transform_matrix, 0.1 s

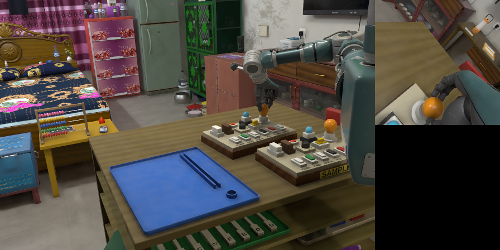R 350 -638 112, 1 2 -100, -44 -90 -2, 36, tips 14 21 124, 24 71 125, 7 72 125, -10 43 56, -22 42 51. Base. Camera 190 749 528, 32 -89 -33, -95 -32 -6
matrix: 0.899 -0.437 0.015 0.350 -0.437 -0.899 0.020 -0.638 0.004 -0.025 -1.000 0.112; gripper: 0.036; thumb: 0.014 0.021 0.124; index: 0.024 0.071 0.125; middle: 0.007 0.072 0.125; ring: -0.010 0.043 0.056; little: -0.022 0.042 0.051
base: 0.000 0.000 0.000

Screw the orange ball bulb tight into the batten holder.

matrix: 0.940 -0.340 0.011 0.349 -0.341 -0.940 0.023 -0.638 0.003 -0.025 -1.000 0.111; gripper: 0.039; thumb: 0.015 0.019 0.124; index: 0.024 0.074 0.125; middle: 0.007 0.075 0.125; ring: -0.011 0.042 0.056
